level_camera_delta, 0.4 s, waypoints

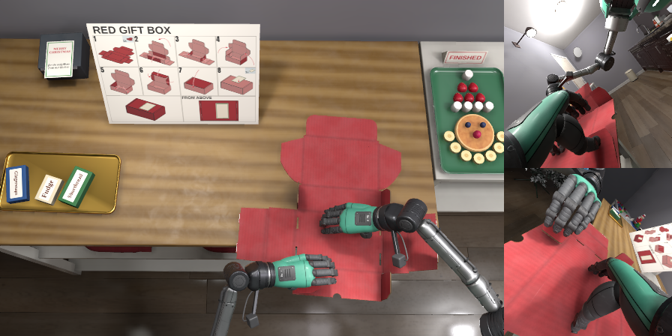R 253 1290 249, -3 100 3, -99 -4 9, 96, tips 13 -11 122, 21 105 125, 4 107 125, -12 107 122, -28 103 103. L 173 1258 121, 63 77 5, -77 64 -5, 54, tips 15 -14 124, 21 -82 125, 4 -82 125, -13 -83 121, -27 -85 109. Base. Camera 2164, 0 95 31, 100 0 0

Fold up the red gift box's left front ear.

R501514498497500495491t499504501i500501500m502491503r499500500l500501499 L470450500500499500502t501502499i500501500m500500500r501499500l500500500 B500500500
